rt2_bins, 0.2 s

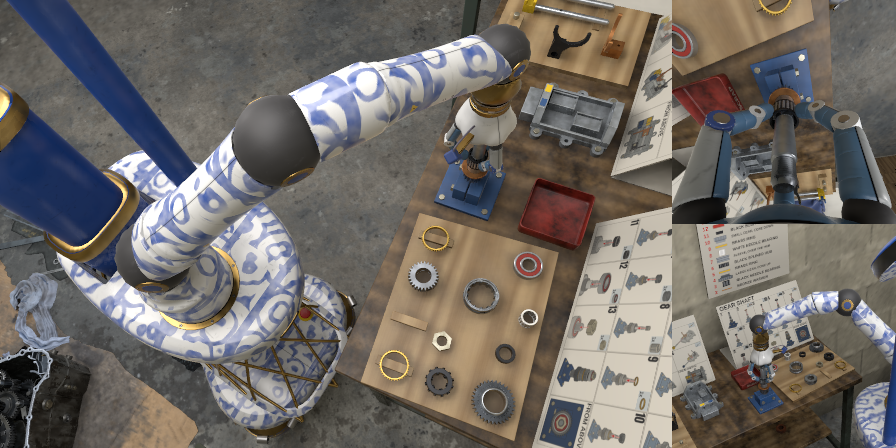R 378 454 135, 1 1 -100, -80 60 0, 29, tips 0 -22 146, 20 11 146, -20 12 146. Base. Camera 511 -13 919, -32 27 -91, 83 55 -13

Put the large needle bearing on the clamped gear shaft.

0 128 128 119 128 128 128 229 128 128 128 128 129 129 128 128 128 128 128 128
